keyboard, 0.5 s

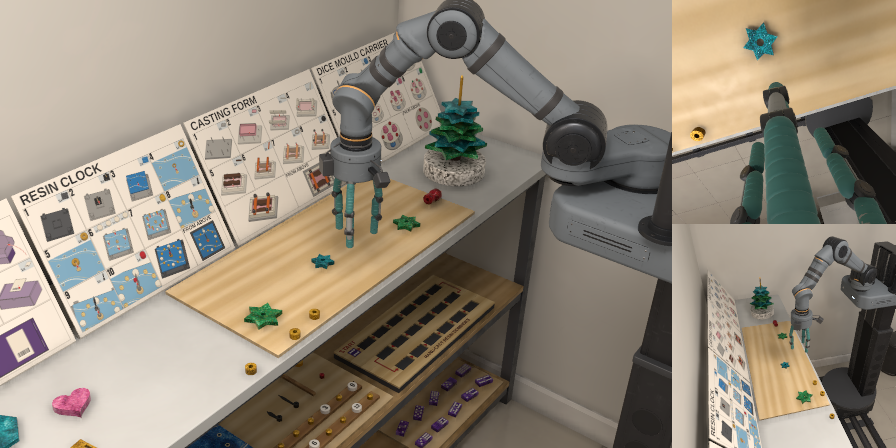R 46 950 1531, 0 100 0, 23 0 97, 69. Base. Camera 1075, 0 52 85, 100 -1 0

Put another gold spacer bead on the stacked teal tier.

> a55 f22 s97 q2
